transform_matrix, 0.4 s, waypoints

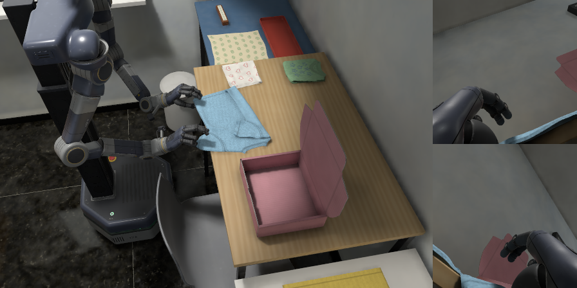R 412 -299 892, 95 -26 -20, 21 0 98, 64, tips 15 7 124, 24 85 125, 6 86 125, -10 40 66, -21 39 60. L 418 -81 881, 91 -37 -20, -21 0 -98, 39, tips 15 -19 124, 24 -73 125, 6 -72 126, -10 -40 66, -21 -39 59. Base. Camera 318 -1222 1996, 10 62 -78, 99 -17 -1
right matrix: 0.253 0.206 0.945 0.412 0.966 -0.003 -0.258 -0.299 -0.051 0.978 -0.200 0.892; gripper: 0.064; thumb: 0.015 0.007 0.124; index: 0.024 0.085 0.125; middle: 0.006 0.086 0.125; ring: -0.010 0.040 0.066; little: -0.021 0.039 0.060
left matrix: -0.364 -0.212 0.907 0.418 -0.928 0.004 -0.371 -0.081 0.075 -0.977 -0.198 0.881; gripper: 0.039; thumb: 0.015 -0.019 0.124; index: 0.024 -0.073 0.125; middle: 0.006 -0.072 0.126; ring: -0.010 -0.040 0.066; little: -0.021 -0.039 0.059
base: 0.000 0.000 0.000

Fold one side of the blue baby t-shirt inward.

right matrix: 0.253 0.206 0.945 0.411 0.966 -0.003 -0.258 -0.299 -0.051 0.978 -0.200 0.887; gripper: 0.050; thumb: 0.015 0.013 0.124; index: 0.024 0.076 0.125; middle: 0.006 0.078 0.125; little: -0.021 0.040 0.060
left matrix: -0.364 -0.212 0.907 0.418 -0.928 0.003 -0.371 -0.081 0.075 -0.977 -0.198 0.877; gripper: 0.025; thumb: 0.015 -0.025 0.124; index: 0.024 -0.065 0.125; middle: 0.006 -0.062 0.126
